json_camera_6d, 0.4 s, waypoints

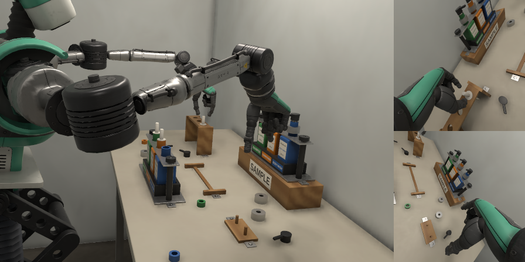R 145 26 888, -6 96 26, 59 -18 79, 71, tips 15 -12 123, 15 105 124, 6 43 75, -10 41 66, -21 39 59. L 27 -72 1499, -7 96 27, -97 -13 20, 17, tips 15 -24 125, 15 -70 126, 7 -43 74, -10 -40 66, -21 -39 59. Base. Camera 1293, 6 -96 -27
{"right": {"position": [0.145, 0.026, 0.888], "rotation": [-0.808, -0.198, 0.554, 0.586, -0.177, 0.791], "gripper": 0.071, "thumb": [0.015, -0.012, 0.123], "index": [0.015, 0.105, 0.124], "middle": [0.006, 0.043, 0.075], "ring": [-0.010, 0.041, 0.066], "little": [-0.021, 0.039, 0.059]}, "left": {"position": [0.027, -0.072, 1.499], "rotation": [-0.227, 0.251, -0.941, -0.971, -0.127, 0.201], "gripper": 0.017, "thumb": [0.015, -0.024, 0.125], "index": [0.015, -0.070, 0.126], "middle": [0.007, -0.043, 0.074], "ring": [-0.010, -0.040, 0.066], "little": [-0.021, -0.039, 0.059]}, "base": [0.000, 0.000, 0.000]}

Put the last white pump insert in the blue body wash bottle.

{"right": {"position": [0.145, 0.026, 0.888], "rotation": [-0.808, -0.198, 0.555, 0.586, -0.177, 0.791], "gripper": 0.072, "thumb": [0.015, -0.012, 0.123], "index": [0.015, 0.105, 0.124], "middle": [0.006, 0.043, 0.074], "ring": [-0.010, 0.041, 0.065], "little": [-0.021, 0.038, 0.059]}, "left": {"position": [0.026, -0.049, 1.505], "rotation": [-0.227, 0.250, -0.941, -0.971, -0.126, 0.201], "gripper": 0.004, "thumb": [0.015, -0.032, 0.125], "index": [0.016, -0.058, 0.126], "middle": [0.007, -0.043, 0.075], "ring": [-0.010, -0.040, 0.066], "little": [-0.022, -0.039, 0.060]}, "base": [0.000, 0.000, 0.000]}
